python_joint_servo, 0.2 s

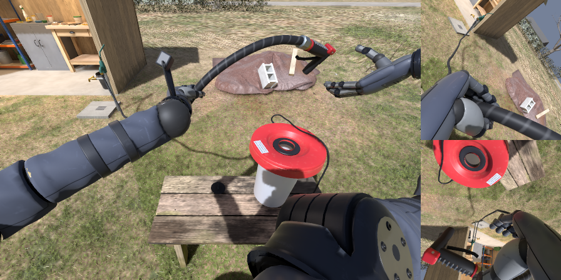R joints -48 52 119 105 -84 98 8, 209 -675 1185, 92 -40 8, 20 28 -94, 85, tips 15 -3 124, 21 97 125, 4 97 125, -12 98 121, -28 97 106. L joints 92 -19 -84 76 22 -53 168, 500 -391 1123, 13 -98 -13, -96 -15 23, 2, tips 1 -32 122, 21 -47 123, 3 -51 125, -11 -69 121, -20 -98 103. Torso joints 618. Head -45 39. Camera 115 -63 1340, 55 -55 -63, -70 -71 0
right.servo_j([-0.846, 0.911, 2.073, 1.836, -1.463, 1.709, 0.134])
right.gripper.move(0.085)
right.move_thumb(0.015, -0.003, 0.124)
right.move_index(0.021, 0.097, 0.125)
right.move_middle(0.004, 0.097, 0.125)
right.move_ring(-0.012, 0.098, 0.121)
right.move_little(-0.028, 0.097, 0.106)
left.servo_j([1.601, -0.337, -1.470, 1.318, 0.384, -0.917, 2.933])
left.gripper.move(0.002)
left.move_thumb(0.001, -0.032, 0.122)
left.move_index(0.021, -0.047, 0.123)
left.move_middle(0.003, -0.051, 0.125)
left.move_ring(-0.011, -0.069, 0.121)
left.move_little(-0.020, -0.098, 0.103)
torso.move(0.618)
head.move(-0.782, 0.680)

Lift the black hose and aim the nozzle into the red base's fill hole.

right.servo_j([-0.846, 0.912, 2.084, 1.840, -1.460, 1.713, 0.138])
right.gripper.move(0.084)
right.move_little(-0.028, 0.098, 0.106)
left.servo_j([1.610, -0.353, -1.427, 1.319, 0.453, -0.976, 2.952])
left.gripper.move(0.000)
left.move_thumb(0.021, -0.080, 0.098)
left.move_index(0.019, -0.029, 0.113)
left.move_middle(0.005, -0.036, 0.117)
left.move_ring(-0.012, -0.063, 0.120)
left.move_little(-0.027, -0.081, 0.109)
